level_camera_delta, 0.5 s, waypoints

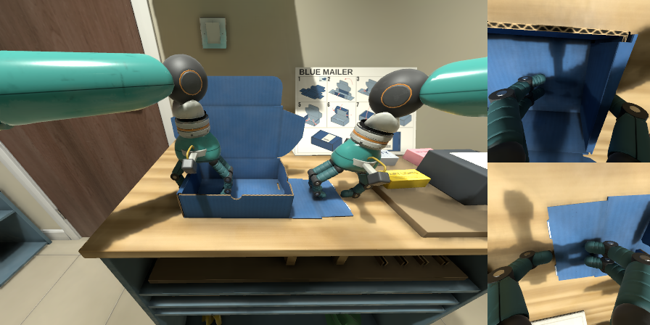R 211 274 296, -14 99 7, -99 -15 0, 44, tips 0 -31 129, 12 29 131, -12 29 131. L -90 258 298, 2 100 3, -100 2 0, 74, tips 0 47 146, 12 -42 146, -12 -46 146. Base. Head 0 31. Camera 277, 0 52 85, 100 0 0

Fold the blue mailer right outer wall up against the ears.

R482488500499500503491t500501503i500500501m500500500 L501507500500500502508t500500500i500484501m500500500 B500500500 E501500
